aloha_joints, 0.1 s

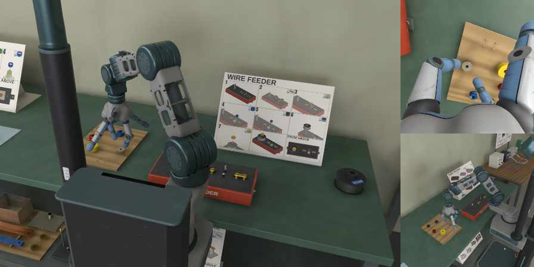R joints 3 -58 27 96 0 57 -5, 463 325 70, 0 0 -100, 50 87 0, 46, tips 0 -33 158, 124 0 138, 0 32 158, -124 0 138. Torso joints 577. Base. Camera -602 -228 816, 83 19 -52, 25 -97 5
[0.060, -1.015, 0.469, 1.676, -0.001, 0.998, -0.094, 0.29, 0.000, -0.033, 0.158, 0.124, 0.000, 0.138, 0.000, 0.032, 0.158, -0.124, 0.000, 0.138, 0.577, 0.000, 0.000, 0.000]

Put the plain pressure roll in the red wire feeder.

[0.063, -1.016, 0.484, 1.683, -0.001, 0.974, -0.096, 0.29, 0.000, -0.033, 0.158, 0.124, 0.000, 0.138, 0.000, 0.032, 0.157, -0.124, 0.000, 0.138, 0.577, 0.000, 0.000, 0.000]
